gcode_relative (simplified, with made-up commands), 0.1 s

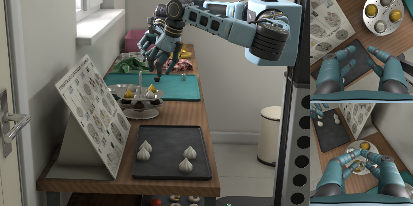R 519 84 220, 30 66 -69, 91 -41 -1, 0, tips 18 -8 128, 19 5 127, -19 16 131, -19 -16 131. L 459 309 221, 28 -20 -94, -57 -82 0, 26, tips 18 21 130, 19 -21 131, -19 -21 131, -19 21 131. Base. Camera 400 1782 564, 5 -95 -30, -100 -5 1

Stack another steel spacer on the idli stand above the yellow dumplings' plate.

T1 G91 G1 X4.2 Y10.9 Z0.0
T2 G91 G1 X0.0 Y0.4 Z-0.1 A0.0 B0.0 C0.0 S26.1
